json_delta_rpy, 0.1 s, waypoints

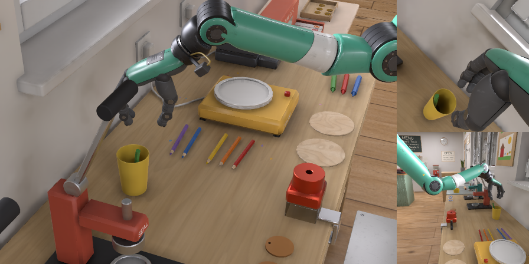R 412 -686 198, -5 -9 -99, 27 -96 7, 50, tips 21 22 153, 34 93 155, 9 93 154. Camera 1404 -194 887, -78 -29 -55, -36 93 2

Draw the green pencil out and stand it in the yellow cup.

{"arm": {"position": {"x": -11.6, "y": 26.1, "z": 31.6}, "rotation": {"roll": 0.4, "pitch": 0.2, "yaw": 0.0}, "thumb": {"thumb_x": 0.2, "thumb_y": -0.2, "thumb_z": 0.0}, "index": {"index_x": 0.0, "index_y": 0.1, "index_z": 0.0}, "middle": {"middle_x": 0.0, "middle_y": 0.1, "middle_z": 0.0}}}
